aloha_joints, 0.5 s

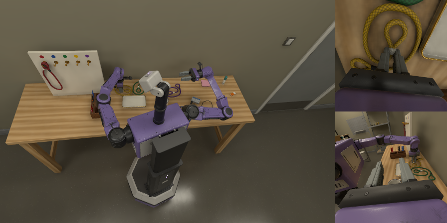R joints 127 116 71 117 137 93 -96, 354 -333 306, 20 98 -6, 98 -20 0, 42. L joints 90 7 77 47 70 97 -100, 636 62 12, 0 -1 -100, -94 34 0, 15. Torso joints 658. Base. Camera -456 306 1283, 47 -33 -82, -44 -89 11
[1.575, 0.116, 1.352, 0.816, 1.215, 1.691, -1.746, 0.16, 2.215, 2.016, 1.247, 2.034, 2.388, 1.631, -1.681, 0.45, 0.658, 0.000, 0.000, 0.000]

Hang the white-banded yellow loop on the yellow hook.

[1.753, 0.227, 1.421, 1.005, 1.165, 1.805, -1.639, 0.00, 2.215, 2.016, 1.248, 2.035, 2.388, 1.631, -1.680, 0.45, 0.658, 0.000, 0.000, 0.000]
